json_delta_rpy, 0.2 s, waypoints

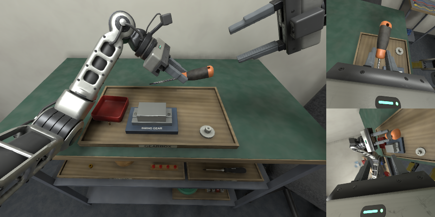R 441 -144 254, 11 83 -54, -7 -54 -84, 60. L 496 -36 134, -4 -79 -61, -100 5 0, 26. Base. Head 3 46. Camera 120 5 377, 69 4 -72, 6 -100 0

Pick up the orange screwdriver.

{"right": {"position": {"x": -0.5, "y": 0.5, "z": -0.8}, "rotation": {"roll": 0.2, "pitch": -0.9, "yaw": 0.2}}, "left": {"position": {"x": -27.5, "y": 12.8, "z": 33.7}, "rotation": {"roll": -10.8, "pitch": 0.4, "yaw": -3.8}, "grip": 0.00}}
